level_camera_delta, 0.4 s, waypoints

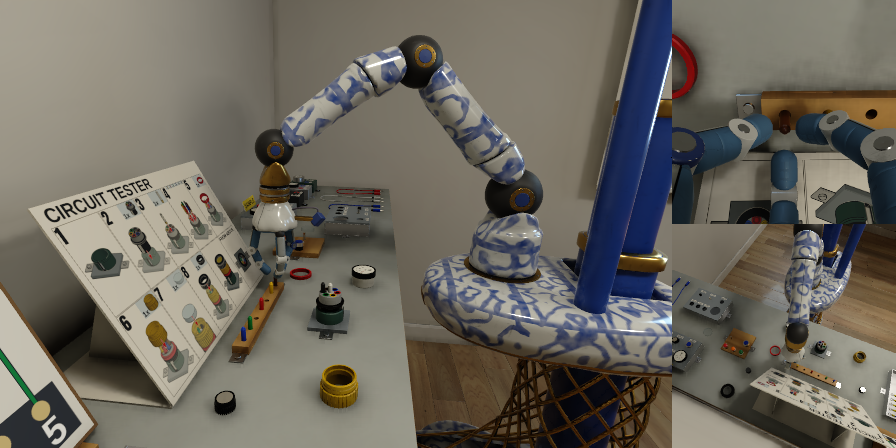R -120 334 760, -1 100 0, -60 -1 -80, 18, tips 0 -17 147, 15 9 146, -15 9 147. Base. Camera 390, 1 29 96, 100 -3 0

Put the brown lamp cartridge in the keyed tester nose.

R500516499500501500491t500505500i496498500m504497500
